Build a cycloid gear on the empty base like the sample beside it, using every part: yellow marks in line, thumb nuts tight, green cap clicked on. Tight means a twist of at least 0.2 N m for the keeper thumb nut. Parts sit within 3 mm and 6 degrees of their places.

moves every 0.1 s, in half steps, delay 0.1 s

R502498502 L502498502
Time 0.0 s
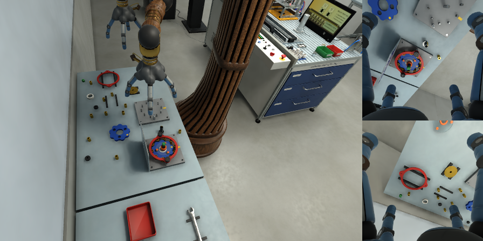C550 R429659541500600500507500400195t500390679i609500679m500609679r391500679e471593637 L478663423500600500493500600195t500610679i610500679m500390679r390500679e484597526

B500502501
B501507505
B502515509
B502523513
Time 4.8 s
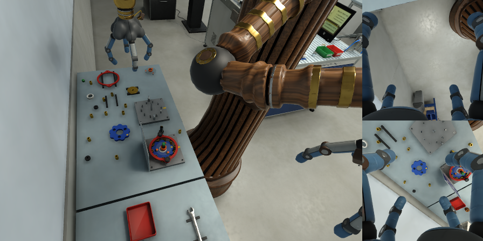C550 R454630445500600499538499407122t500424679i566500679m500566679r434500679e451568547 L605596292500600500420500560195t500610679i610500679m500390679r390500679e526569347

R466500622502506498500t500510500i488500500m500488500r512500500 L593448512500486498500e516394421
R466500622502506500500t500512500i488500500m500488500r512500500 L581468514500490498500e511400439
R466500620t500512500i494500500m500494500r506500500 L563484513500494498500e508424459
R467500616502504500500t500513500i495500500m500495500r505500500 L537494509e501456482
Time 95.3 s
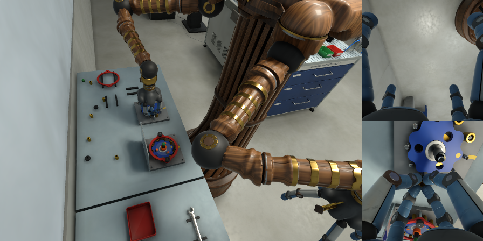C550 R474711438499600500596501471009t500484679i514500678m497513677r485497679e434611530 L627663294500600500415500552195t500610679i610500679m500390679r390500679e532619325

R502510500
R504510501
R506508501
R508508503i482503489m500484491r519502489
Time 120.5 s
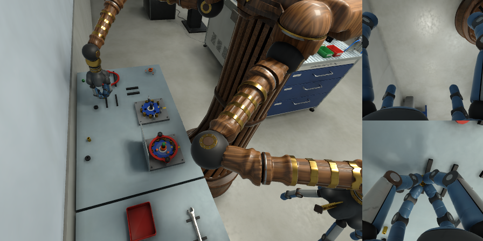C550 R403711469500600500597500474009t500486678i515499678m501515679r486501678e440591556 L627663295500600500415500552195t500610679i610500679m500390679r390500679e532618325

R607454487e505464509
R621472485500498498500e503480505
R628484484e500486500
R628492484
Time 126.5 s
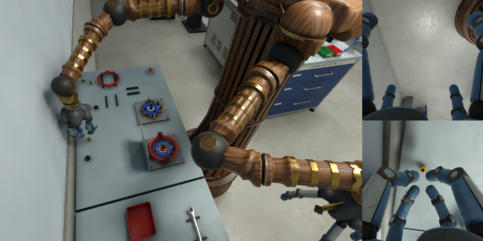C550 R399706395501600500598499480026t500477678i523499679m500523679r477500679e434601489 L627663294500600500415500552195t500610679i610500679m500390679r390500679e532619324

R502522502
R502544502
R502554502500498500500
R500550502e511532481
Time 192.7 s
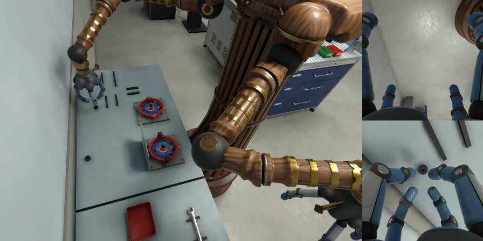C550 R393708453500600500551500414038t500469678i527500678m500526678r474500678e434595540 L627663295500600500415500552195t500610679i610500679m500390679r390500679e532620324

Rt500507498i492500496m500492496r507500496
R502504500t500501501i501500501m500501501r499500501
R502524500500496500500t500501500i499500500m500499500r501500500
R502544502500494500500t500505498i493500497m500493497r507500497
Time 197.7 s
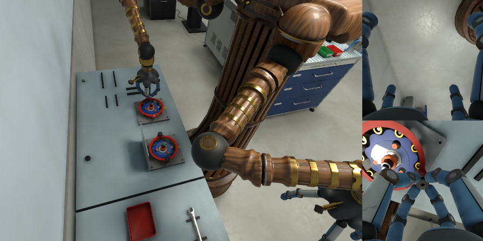C550 R468709471500600500500500600020t500481679i519500679m500520679r480500678e439579552 L627663295500600500415500552195t500610679i610500679m500390679r390500679e532620324

R500510502
Ri485498492m502484492
hold
hold
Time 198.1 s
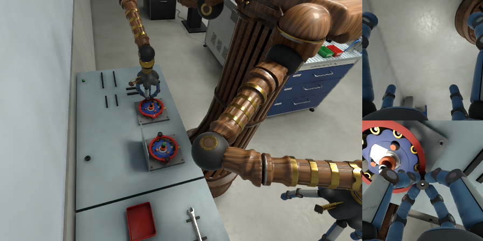C550 R468711471500600500500500600020t500481679i519500678m500520679r480500679e439582552 L627663295500600500415500552195t500610679i610500679m500390679r390500679e532620324

R500500502500524500500
R500500502500552500500
R500500502500578502500
R500500502500596502500
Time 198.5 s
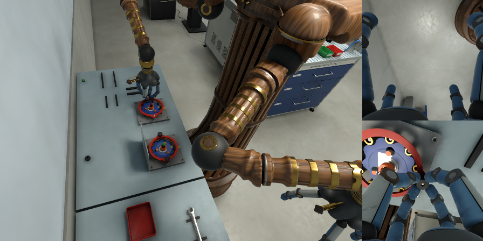C550 R468711471500600500527500596020t500481679i519499678m501520679r480501679e439585554 L627663294500600500415500552195t500610679i610500679m500390679r390500679e532620324

R500500502500602500500
R500500500500602500500i485500492m500483491
R500500500500602500500
R500500502500602502500
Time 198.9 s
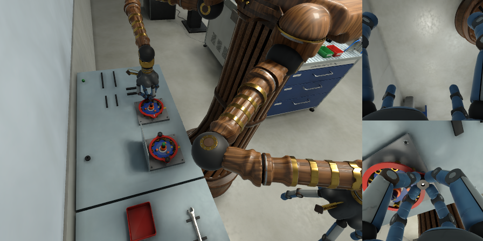C550 R468711471500600500587500550020t500481678i520499679m502521679r480501679e443598563 L627663295500600500415500552195t500610679i610500679m500390679r390500679e532620324

R500500500500602502500
R500500500500602500500
R500500500500602500500
R502500500500602502500i484500491m498483491r515499492
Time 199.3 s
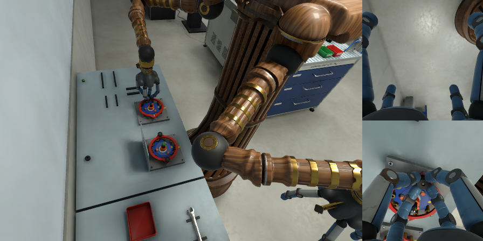C550 R468711471500600500597500474020t500481678i520500679m502521679r480501678e448613570 L627663295500600500415500552195t500610679i610500679m500390679r390500679e532620324

R502500500500604502500
R500500500500606500500
R500500500500606500500
R500500500500606502500
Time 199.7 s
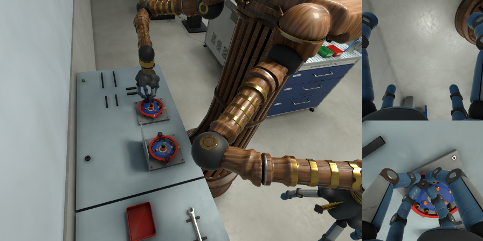C550 R468711471500600500548500412020t500481679i520500679m501520679r481500678e456629574 L627663295500600500415500552195t500610679i610500679m500390679r390500679e532620324

R500500500500608502500
R500500498500608500500
R500502498500608500500
R500500500500608502500
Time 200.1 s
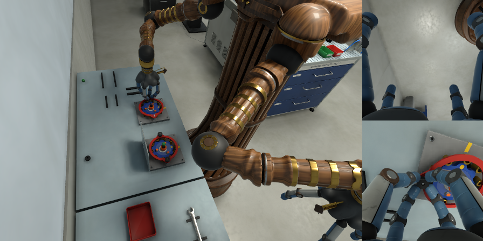C550 R468711471501600500469500405020t500480679i520499679m501520679r481500678e466646576 L627663295500600500415500552195t500610679i610500679m500390679r390500679e532620324

R500500500502606502500
R500500500502606502500
R500500500500608502500
R500500500500608502500
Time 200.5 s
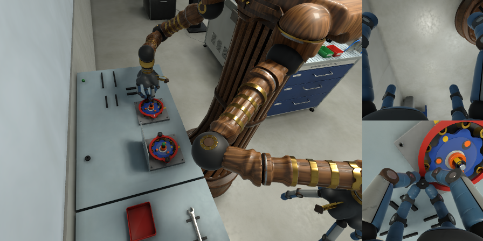C550 R468711471500600500409500458020t500480679i520499679m501520679r480499678e479664572 L627663295500600500415500552195t500610679i610500679m500390679r390500679e532620324

R500500500500604502500e562568463
R500500500500598502500e536538473
R500500500500594502500e510512487
R500500500500594500500e499502496
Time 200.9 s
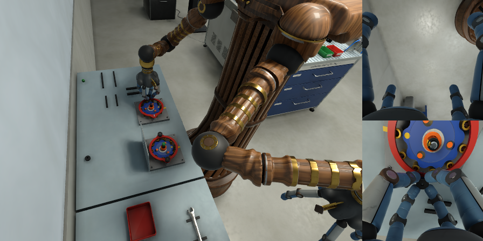C550 R468711471500600500406500535020t500480679i520499678m500519679r480499679e492678566 L627663295500600500415500552195t500610679i610500679m500390679r390500679e532620324

R500500500500590500500e496498497
R500500500500556502500e496498499
R500500500500520502500
hold
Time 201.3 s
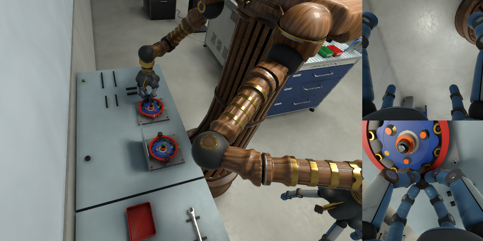C550 R468711471500600500436500577020t500480679i519500678m500520679r480499679e492678565 L627663295500600500415500552195t500610679i610500679m500390679r390500679e532620324

hold
R500500500500496500500t500510495i488500494m501488493r513500493e485488506
R500500500500492500500t500504498i495500498m500495498r505500498e474476514
R500500500498484502500t500499500i501500500m500501500r499500500e465464517
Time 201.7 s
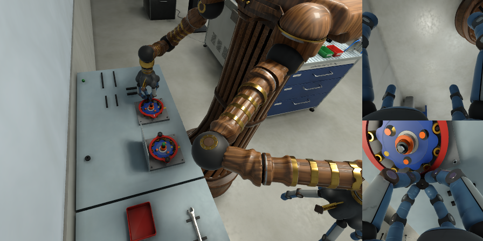C550 R468711471500600501436500577020t500480679i519500678m500520679r480499679e491678566 L627663295500600500415500552195t500610679i610500679m500390679r390500679e532620324

R500500502498472502500e476474513
R500500502500452500500t500498500i502499500m501502500r499501500
R502500502500432500500t500498500i503499500m501502500r499501500
R502500502500412500500t500495500i505500500m501505500r496501500
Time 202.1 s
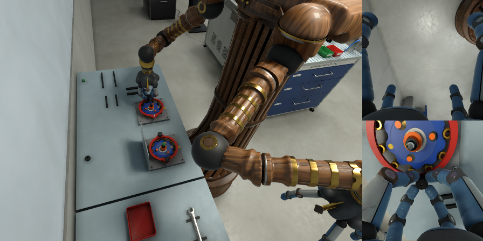C550 R468711471500600501418499557025t500477679i521500678m499522679r477498680e486671569 L627663295500600500415500552195t500610679i610500679m500390679r390500679e532620324

R502498500498398500500t500496499r496501499
R502498500498394498500r497501499
R502498502500392498500r499501500e437416513
R502498502500392498500
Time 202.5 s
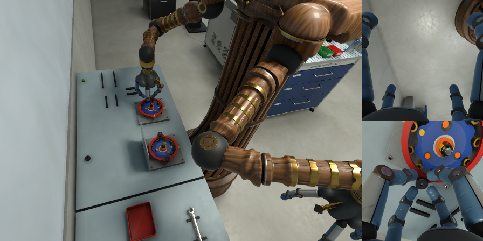C550 R468712471499600500401499485033t500473679i525500678m500526679r473500679e473657574 L627663295500600500415500552195t500610679i610500679m500390679r390500679e532620324

R502498502500394498500t500501500i501500500
R502498500498396498500e450420499
R502498500498396498500
R502498502498394500500
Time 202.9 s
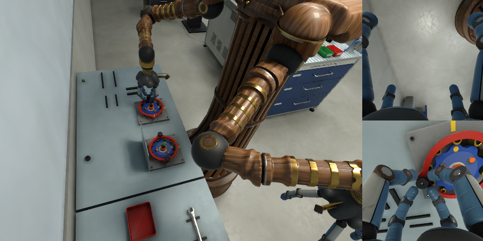C550 R468711471500600501443500418033t500474678i526500679m500526679r473500679e461638575 L627663295500600500415500552195t500610679i610500679m500390679r390500679e532620324

R502498502500394500500
R502498502500394500500
R502498502500396498500
R500498502500396498500e465424475
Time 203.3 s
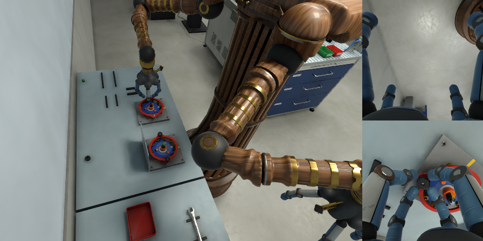C550 R468711471499600500521501402033t500474678i526500679m500526679r473500679e452622572 L627663295500600500415500552195t500610679i610500679m500390679r390500679e532620324

R500498502500394498500
R502498500500394500500
R502498500498396500500
R502498502498396498500
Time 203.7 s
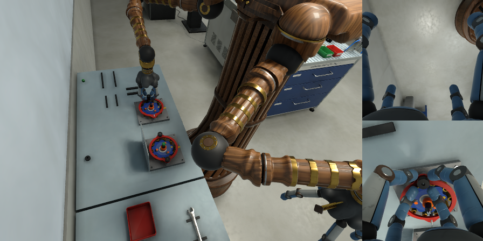C550 R468711471499600500585501448033t500474678i526500679m500526679r473500679e445606566 L627663295500600500415500552195t500610679i610500679m500390679r390500679e532620324

R501498504500394500500e477426462
R502498502500394500500
R500496500500396500500
R500498502500396500500
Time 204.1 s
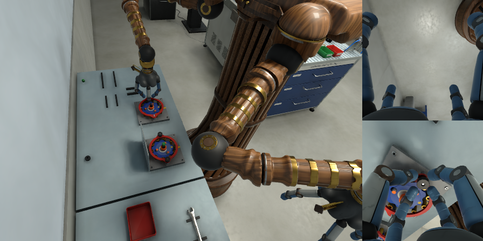C550 R468711471500600500597500526033t500474678i526500679m500526679r473500679e440591558 L627663295500600500415500552195t500610679i610500679m500390679r390500679e532620324

R502498502500394498500
R502498502500394498500
R502498502500394500500
R502498502500396500500
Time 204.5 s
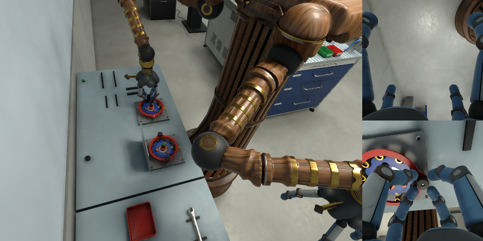C550 R468711471500600500548500588033t500474678i526500679m500526679r473500679e438577548 L627663295500600500415500552195t500610679i610500679m500390679r390500679e532620324

R502498502500404500500
R500498502500440500500
hold
R502500502500498500500
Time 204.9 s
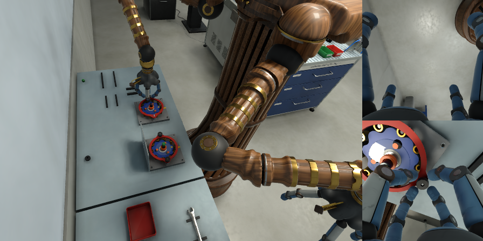C550 R468711471499600500492500600033t500474678i526500679m500526679r473500679e437567538 L627663294500600500415500552195t500610679i610500679m500390679r390500679e532620324

R502500502
Rt500502501i498500501m500497500r503500500
Rt500504501i496500501m500494500r506500500
R502498502500502500500t500505500i495500500e500514514
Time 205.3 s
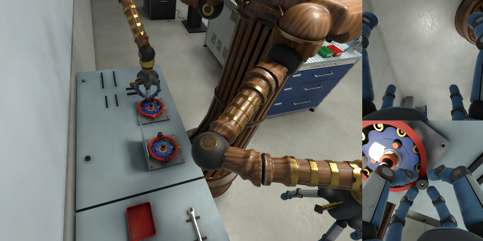C550 R468711471499600500492500600030t500475679i526500679m500525679r475500679e437567538 L627663295500600500415500552195t500610679i610500679m500390679r390500679e532620324

R502498502500508500500t500506499i494500499m500494499r506500499e500526526
R502500502498514500500t500506499i494500499m500499499r501500499e500526524
R500500502500526500500t500501500i495500500
R500500502500538500500t500502498i497500498m499494497r506499497
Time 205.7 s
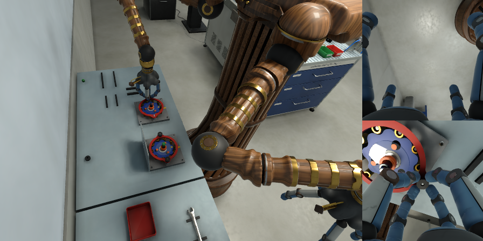C550 R468711471500600500501500600023t500480679i520500679m501522680r477501680e437571542 L627663295500600500415500552195t500610679i610500679m500390679r390500679e532620324

R502500502500556500500t500506496i492500495m499488494r514499494
R502500502500572500500t500511494i487501492m499482491r519499491
R502500502500586500500i485501492m498482491r519499491
R502498500500598502500i486502492
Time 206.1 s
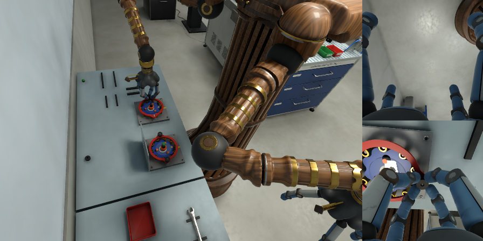C550 R468711471500600501546499589020t500481678i519499678m502521679r479501679e438578548 L627663295500600500415500552195t500610679i610500679m500390679r390500679e532620324

R502498500500602502500
R502498500500602502500m496483491
R502498500500604502500
R502498500500604502500
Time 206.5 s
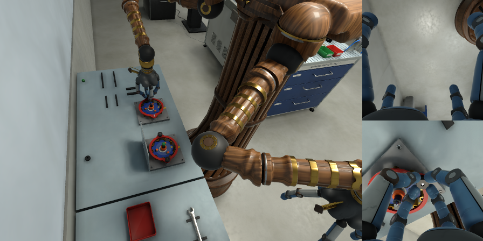C550 R468711472500600501595500530020t500481678i519499678m502521679r479501679e441591558 L627663295500600500415500552195t500610679i610500679m500390679r390500679e532620324

R500498498500604502500
R500498498500602502500
R500498498498602502500i485503491m495483491
R500498498498604502500
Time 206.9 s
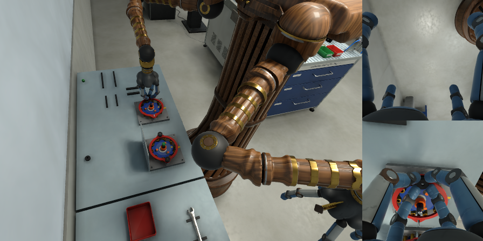C550 R468711472500600500589500453020t500481678i519499678m502521679r480501679e445606567 L627663295500600500415500552195t500610679i610500679m500390679r390500679e532620324

R500498498500604500500
R500498498500602500500
R498498498500602502500
R498498498500602502500e531568509
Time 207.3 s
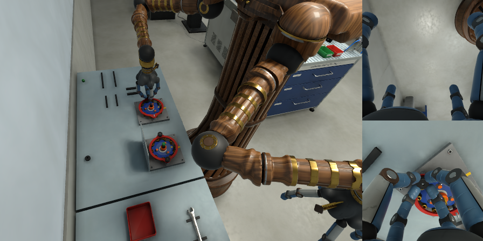C550 R469711472500600500529500404020t500481678i520499678m502520679r480501679e453622573 L627663295500600500415500552195t500610679i610500679m500390679r390500679e532620324

R498498500500596502500e522548503
R498498500500586502500i484504492m494484492r516498491e518538503
R498498500500588500500
R498498500500596500500
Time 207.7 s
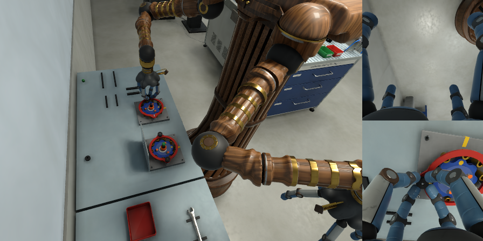C550 R469711471500600500459500409020t500480679i520499678m502520679r480500679e459634575 L627663295500600500415500552195t500610679i610500679m500390679r390500679e532620324

R498498500500600502500
R498498502500602502500e543570494
R498498502500604502500
R498498502502604502500
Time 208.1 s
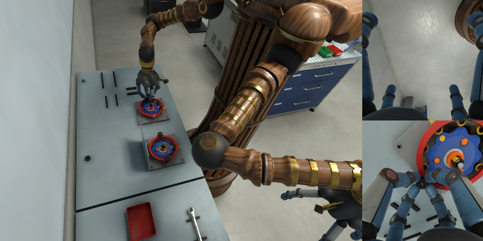C550 R468711471500600500407500463020t500480679i519499678m501520679r479499679e469649575 L627663295500600500415500552195t500610679i610500679m500390679r390500679e532620324

R500498502500604500500
R500498502500604502500t500512494i486503492r518500490
R500498502502602502500e557572468
R500498502502602502500
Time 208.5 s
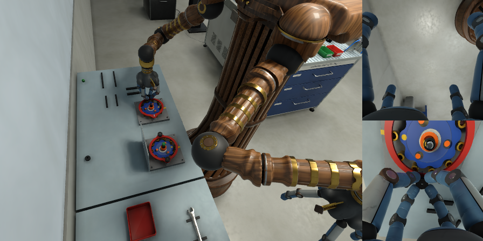C550 R468711471500600500413500550020t500480679i519500678m500520679r479499680e485671569 L627663295500600500415500552195t500610679i610500679m500390679r390500679e532620324

R502498502500580502500e545550470
R502498502500538500500
hold
hold
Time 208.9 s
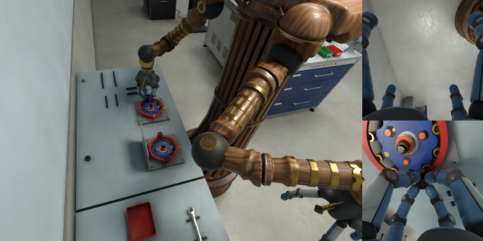C550 R468711471501600500437500578020t500481679i518500678m500520679r479499680e492678566 L627663294500600500415500552195t500610679i610500679m500390679r390500679e532620324

Ri487502492r519501490
hold
Rt500506497i493501496m498492496r510501495
R502498502500496502500t500499500i500500501m500499500r500499500e485486506
R502498502500490502500i501500500m500501500r499500500e467468517
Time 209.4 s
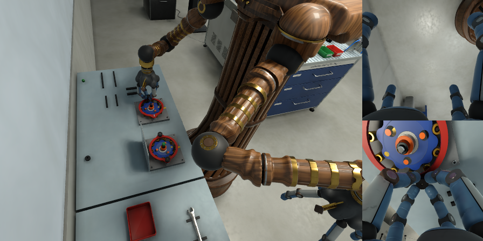C550 R468711471500600500436500577021t500481679i519500678m500521679r478499680e491678566 L627663294500600500415500552195t500610679i610500679m500390679r390500679e532620324

R500498502500482500500t500498500i501500500m500501500r499500500
R500500502500464498500t500498499i502500499m500502499r498500499e478478509
R502500502500444500500t500498499i503500499m500503499r498500499
R502500502498424500500t500496500i505500500m500505500r496501499
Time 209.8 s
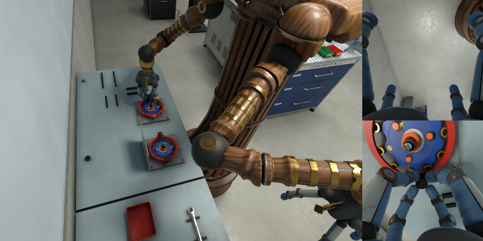C550 R468711471500600501421499562026t500477679i521500678m500522679r476499680e486672569 L627663295500600500415500552195t500610679i610500679m500390679r390500679e532620324

R502498502498406498500m500504500r497501500
R500498502500398498500i503500501m500502500r499501500e434420521
R502498502500394500500
R502498502498394500500
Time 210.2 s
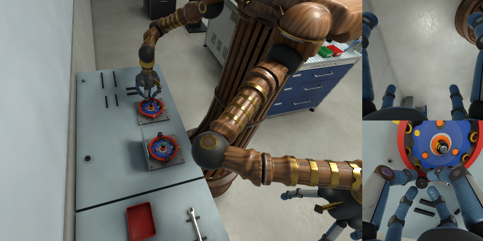C550 R468711471499600501400499494033t500474679i525500678m500526679r473500679e474658573 L627663295500600500415500552195t500610679i610500679m500390679r390500679e532620324

R502498502498394498500
R502498502500396498500i501500500
R500500502500396498500e450422495
R500500502500394498500
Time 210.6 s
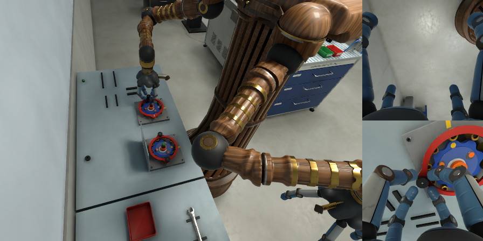C550 R468711471499600501435500424033t500474679i526500679m500526679r474500679e462640575 L627663295500600500415500552195t500610679i610500679m500390679r390500679e532620324

R500498502498394500500
R502498502498396500500
R502498500500396500500e459420478
R502498502500394498500
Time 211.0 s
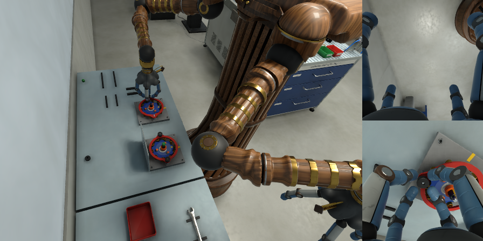C550 R468711471499600500511500401033t500474679i526500679m500526679r474500679e453624573 L627663295500600500415500552195t500610679i610500679m500390679r390500679e532620324

R502498502500394498500
R502498500500396500500
R502498502500396500500
R502498502500394498500
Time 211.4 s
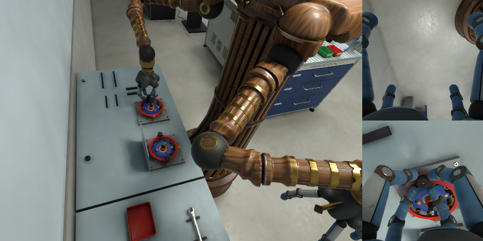C550 R468711471499600500579501439033t500474679i526500679m500526679r474500679e446607567 L627663295500600500415500552195t500610679i610500679m500390679r390500679e532620324

R502498502500394498500
R500498500500394500500
R502500502500396500500e482436459
R502498502500396500500
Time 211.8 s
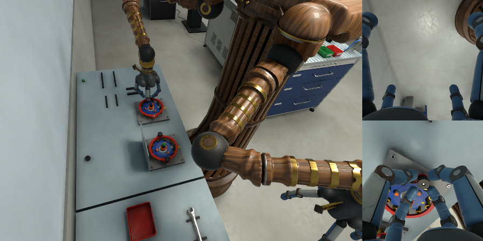C550 R468711471499600501599501516033t500474679i526500679m500526679r474500679e441593559 L627663295500600500415500552195t500610679i610500679m500390679r390500679e532620324

R502498502500394498500
R502498502500394498500
R500498502500396500500e489436448
R500498502498396500500
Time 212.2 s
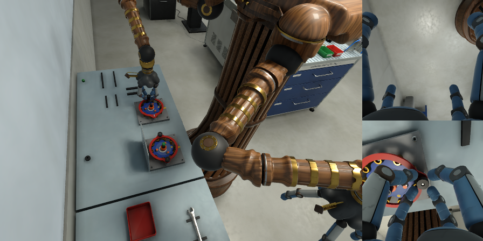C550 R468711471500600501556500583033t500474679i526500679m500526679r474500679e438579549 L627663295500600500415500552195t500610679i610500679m500390679r390500679e532620324

R500498500500394500500
R502500502500418500500
R502498502500462498500
hold
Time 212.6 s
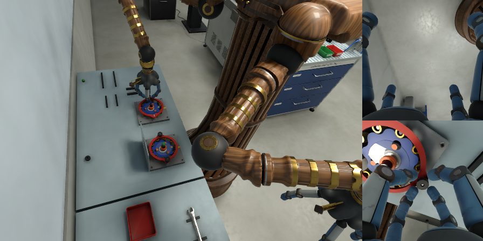C550 R468711471499600500493500600033t500474679i526500679m500526679r474500679e437567538 L627663294500600500415500552195t500610679i610500679m500390679r390500679e532620324

hold
hold
Rt500505500i495500500m500495500r505500500e499508508
R502500500500502500500e499520518
